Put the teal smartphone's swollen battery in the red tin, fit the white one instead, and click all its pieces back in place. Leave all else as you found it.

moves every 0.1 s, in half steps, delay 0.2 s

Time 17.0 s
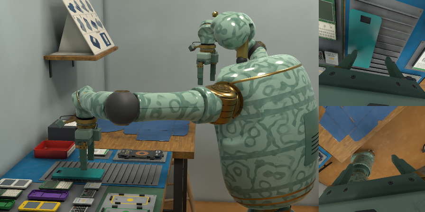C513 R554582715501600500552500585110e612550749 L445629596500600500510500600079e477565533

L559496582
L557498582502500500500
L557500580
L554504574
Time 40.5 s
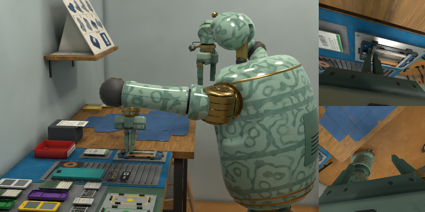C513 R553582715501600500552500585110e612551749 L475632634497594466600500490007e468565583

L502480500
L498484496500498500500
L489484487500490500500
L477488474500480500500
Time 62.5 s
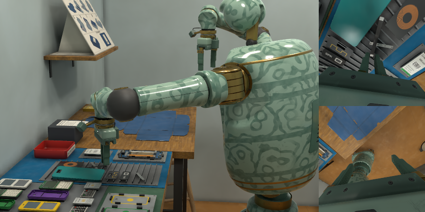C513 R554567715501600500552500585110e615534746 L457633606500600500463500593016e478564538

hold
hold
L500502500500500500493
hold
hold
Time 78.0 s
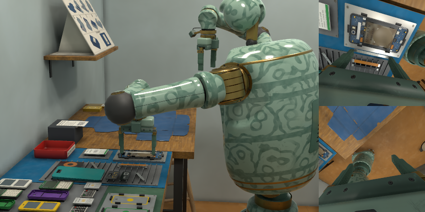C513 R554567715501600500552500585110e615534746 L484628620500600500600500490101e476569548

L486518425
L490520445
L495516468
L498512486
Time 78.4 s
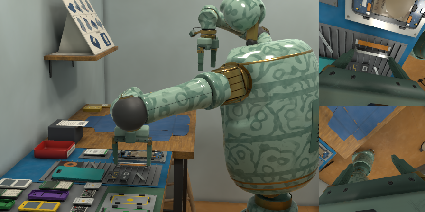C513 R554567715501600500552500585110e615534746 L480632600500600500600500490101e483568530

L500510496
L500506498500500500510
L500502500500500500504
L500502500
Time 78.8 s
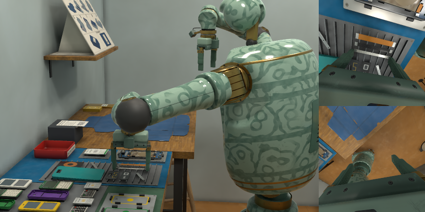C513 R554567715501600500552500585110e615534746 L479634597500600500600500490103e485569526

hold
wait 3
L500494500
L500488500500498500500
L503484506500488500500
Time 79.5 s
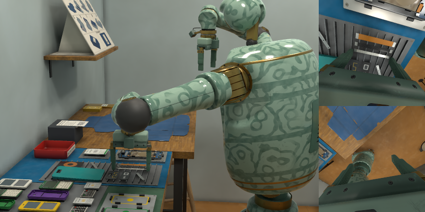C513 R554567715501600500552500585110e615534746 L479634597500600500600500491105e485569526

L506484515500474500500
L507486527502458500500
L510488537500446500460
L513488543500440500460
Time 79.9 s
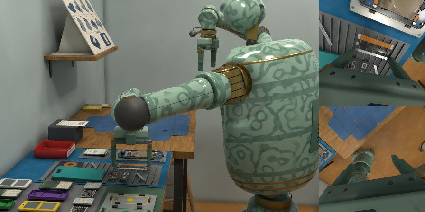C513 R554567715501600500552500585110e615534746 L480631600500600500600500504105e484568527

L513488545500440500477
L513492545500440500500
L513494545500440500500
L511494547502440500500
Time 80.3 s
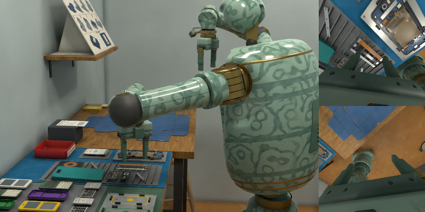C513 R554567715501600500552500585110e615534746 L482629607500600500591500541064e480568536

L513496545502442500500
L513496545502440500500
L513498545500440500500
L513498545500440500500
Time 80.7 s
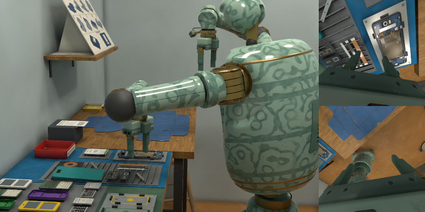C513 R554567715501600500552500585110e615534746 L485628618500600500560500580064e476567546

L513500543500444498500
L513502541502454500500
L510506537502468500500
L507508525502482500500
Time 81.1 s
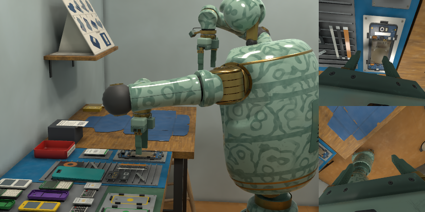C513 R554567715501600500552500585110e615534746 L487628628500600499521501598064e473565557

L506510515
L503508506
L500504500500500500500
hold
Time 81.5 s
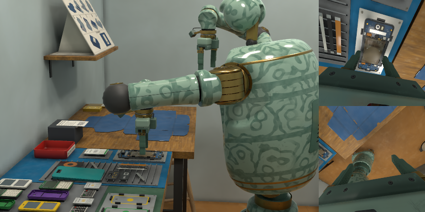C513 R554567715501600500552500585110e615534746 L489631633500600500510500600064e473566563

hold
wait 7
L502508500
L502516500
L500514500
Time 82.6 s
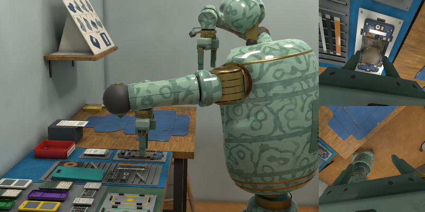C513 R554567715501600500552500585110e615534746 L489631633500600500510500600064e473566563

L500510500
hold
hold
hold
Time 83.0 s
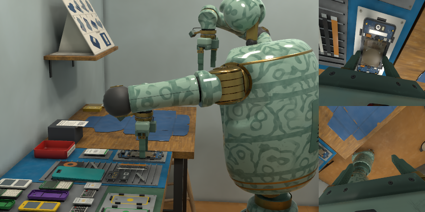C513 R554567715501600500552500585110e615534746 L489634633500600500510500600064e473568563

L502504500500500500490
hold
hold
hold
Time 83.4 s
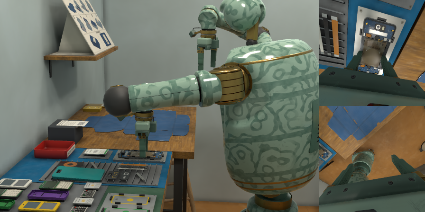C513 R554567715501600500552500585110e615534746 L489634633500600499510501600055e473568564

L502504500502500500496
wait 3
L500498500
L500492500
L500486500
L500480500
L500474500
L500482498
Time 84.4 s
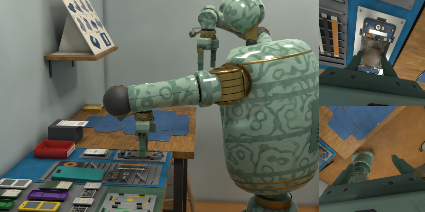C513 R553567715501600500552500585110e615534746 L489633633500600500510500600055e473568563

L498490500
L498496500
hold
hold
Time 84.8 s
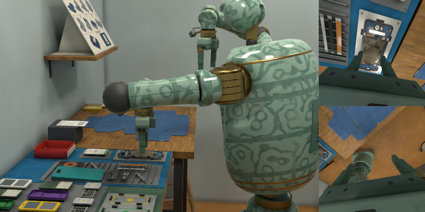C513 R554567715501600500552500585110e615534746 L488629633500600500510500600051e473565563

L502492500
L502484500500500500512
L502486500
L504496498
L504510498
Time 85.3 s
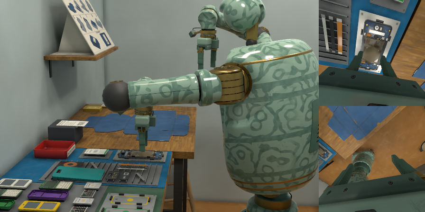C513 R554567715501600500552500585110e615534746 L488628633500600500510500600057e472564563

L502522500
L502522500
hold
hold
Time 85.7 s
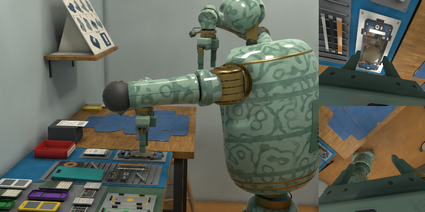C513 R554567715501600500552500585110e615534746 L489629633500600500510500600063e473565563

L500500500
hold
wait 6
L502508498
L502516498
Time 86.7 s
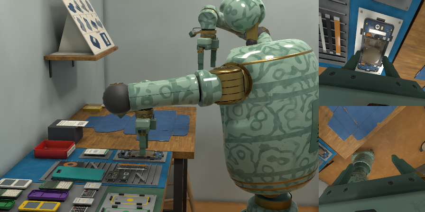C513 R554567715501600500552500585110e615534746 L489631633500600500510500600063e473566563

L500516500
L500510500
hold
L502504500500500500490
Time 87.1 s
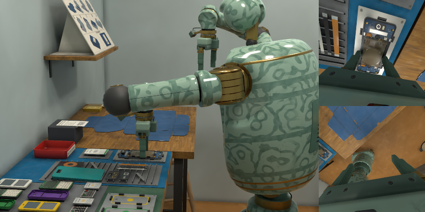C513 R554567715501600500552500585110e615534746 L489634633500600500510500600063e473568563

hold
L500504500500500498495
hold
L500504500500500500494
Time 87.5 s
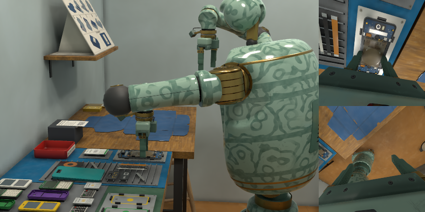C513 R554567715501600500552500585110e615534746 L489634633499600500510500600055e473567564

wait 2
L502498500
L502492500
L502486500
L502480500
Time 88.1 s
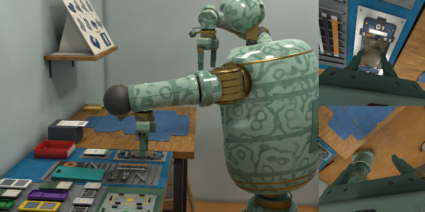C513 R554567715501600500552500585110e615534746 L489634633500600499510501600055e473567564

L502478498
L498482498
L482480502500500502500
L462478504501500506500
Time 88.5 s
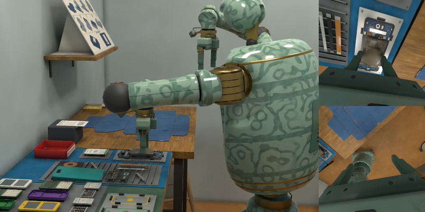C513 R554567715501600500552500585110e615534746 L489630633500600500510500600055e473565564

L434478505501500508500
L408480508501500508500
L396482509501500510500
L394486510501498510500
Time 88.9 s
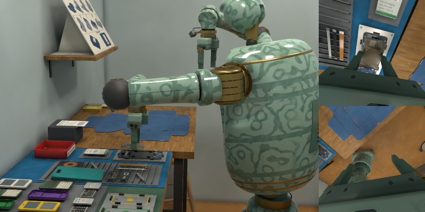C513 R554567715501600500552500585110e615534746 L478626634496600500510500600055e472563563

L394490510501498510500
L393490512501500510500
L393492512501500510500
L393494512501500510500
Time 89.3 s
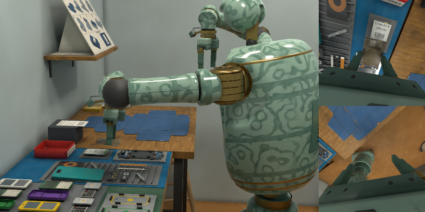C513 R554567715501600500552500585110e615534746 L455623637490600500509500600055e472562565

L392496510501500510500
L392496510501500512500
L393500512501500512500
L399502511501500510500
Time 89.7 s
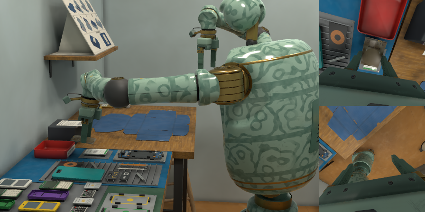C513 R554567715501600500552500585110e615534746 L432622639485599501509501600055e472563572

L418504509501500510500
L438506507501500510500
L464506504
L486504502500500504500
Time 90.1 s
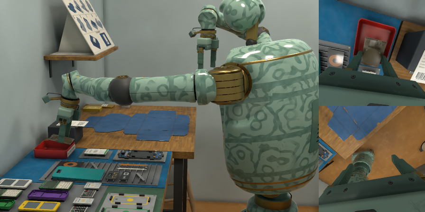C513 R554567715501600500552500585110e615534746 L414622641480598501509500600055e475565588

hold
hold
hold
hold
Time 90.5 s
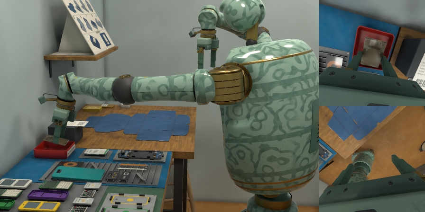C513 R554567715501600500552500585110e615534746 L409623641477597502509500600055e477565593

hold
L504510498
L508522497500502502500
L508532497
L504538498
L502534500
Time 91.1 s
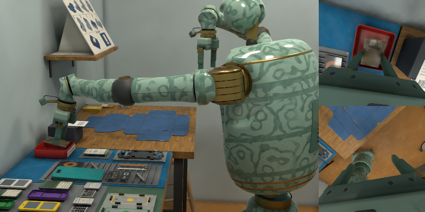C513 R554567715501600500552500585110e615534746 L410626641476597502509500600055e476566592

L500528500
L500520500
L502512500500500500510
L502510500500500500507
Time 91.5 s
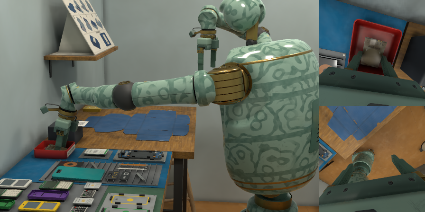C513 R554567715501600500552500585110e615534746 L410633641476597502510500600055e477570592

hold
hold
hold
hold
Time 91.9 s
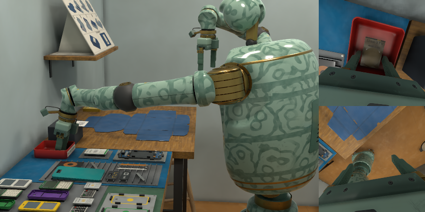C513 R553567715501600500552500585110e615534746 L410635641476597502510501599062e478571593

L500486498
L500470498
L500458500
L504456502502500498500
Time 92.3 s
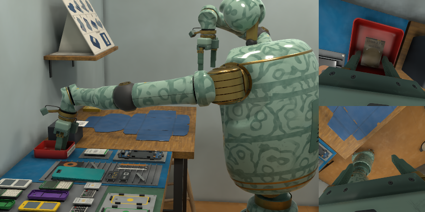C513 R554567715501600500552500585110e615534746 L410633641476597502510501600062e477571593

L518466500501500492500
L536478498499500488504
L560490499498500484500
L580496499498500482500e489496453
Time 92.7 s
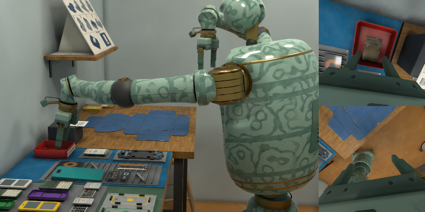C513 R554567715501600500552500585110e615534746 L411626641478598502510500600062e476567590

L590502498498500482500
L592506498498500482500
L586514499498500482500
L576518498498500484500
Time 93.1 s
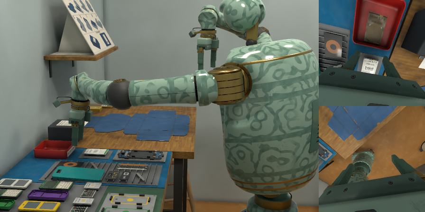C513 R554567715501600500552500585110e615534746 L429625641491600501510500600066e474566581

L554522498
L532522500
L516516500
L506506499500500498500
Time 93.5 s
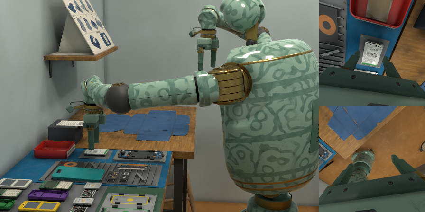C513 R554567715501600500552500585110e615534746 L443629641499600500510500599066e473568575

hold
L500500500
hold
hold
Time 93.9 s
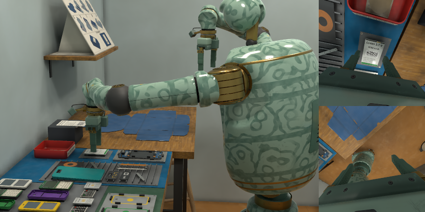C513 R554567715501600500552500585110e615534746 L444631641500600500510500600066e473569575

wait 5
L500512500
L500522500
L502518500
L502506500
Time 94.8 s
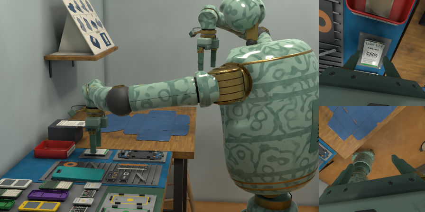C513 R554567715501600500552500585110e615534746 L444633641500600500510500600066e473570575

hold
L500498500500500500486
hold
hold
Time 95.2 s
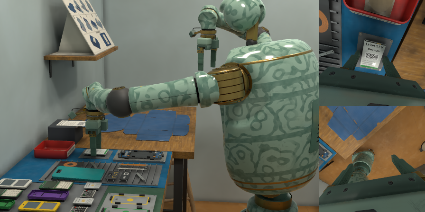C513 R554567715501600500552500585110e615534746 L444634641500600500510500600065e474571575

hold
L502498498500500500495
hold
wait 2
L500492500
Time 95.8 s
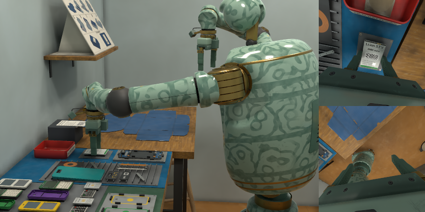C513 R554567715501600500552500585110e615534746 L444634641500600500510500600055e474571575

L504486500
L516480498
L532480495
L555480490
L577484486
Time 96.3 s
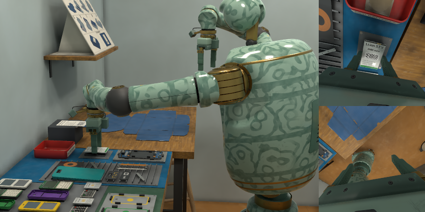C513 R554567715501600500552500585110e615534746 L445632641500600500510500600055e473570574

L587488484
L591492484
L591496484500500498500
L591498484
